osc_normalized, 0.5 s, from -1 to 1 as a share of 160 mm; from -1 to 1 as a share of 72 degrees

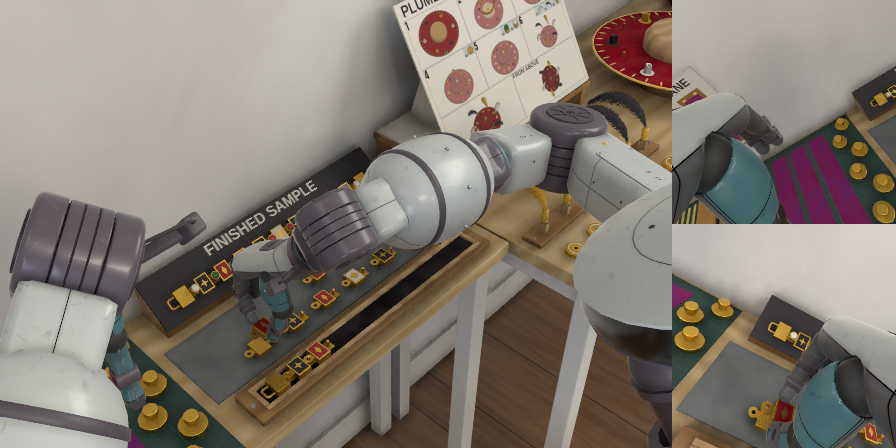R 718 46 849, 2 12 -99, 100 -4 2, 12, tips 21 35 153, 23 81 154, 9 55 79. L 641 321 1079, 0 0 -100, -100 0 0, 119, tips 22 14 152, 30 -130 154, 6 -130 154. Base. Camera 72 514 1689, 55 -53 -64, -72 -69 -5

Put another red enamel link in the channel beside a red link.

[-0.366, -0.431, -0.102, -0.002, -0.001, -0.034, 1.00, 0.000, 0.000, 0.000, 0.000, 0.000, 0.000, 0.000, 0.000, 0.000, 0.000, 0.000, 0.000, 0.000, 0.000, 0.000, -1.00, 0.000, 0.000, 0.000, 0.000, 0.000, 0.000, 0.000, 0.000, 0.000, 0.000, 0.000, 0.000]
